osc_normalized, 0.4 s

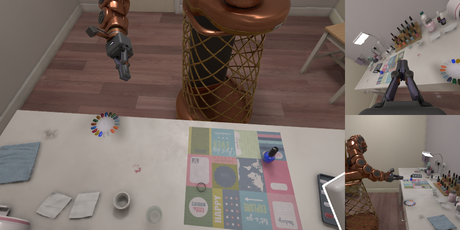R 377 -537 186, 98 0 -19, -11 -79 -61, 0. Camera 852 -503 614, -56 12 -82, 26 97 -3

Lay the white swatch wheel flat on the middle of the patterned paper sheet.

[0.051, -0.180, -0.162, 0.321, 0.089, -0.306, 0.99]
